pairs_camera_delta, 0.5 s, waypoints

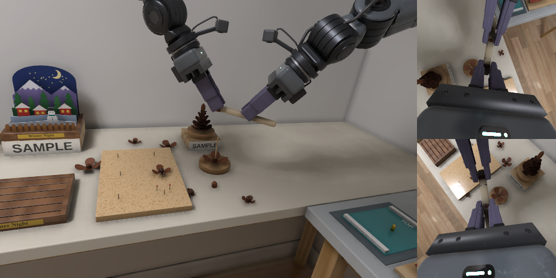R 89 -60 584, -69 60 41, 20 -39 90, 15. L 18 -80 591, 50 82 26, -18 39 -90, 16. Base. Camera 354, 10 -91 -41

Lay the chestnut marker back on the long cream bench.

R: position x=-14 y=-5 z=+0 rotation rx=+0.4 ry=-1.1 rz=+1.8 grip=-15 | L: position x=+16 y=+2 z=-3 rotation rx=-0.4 ry=+1.9 rz=-1.9 grip=-16 | base forward=+0 left=+0 turn_left=+0.0
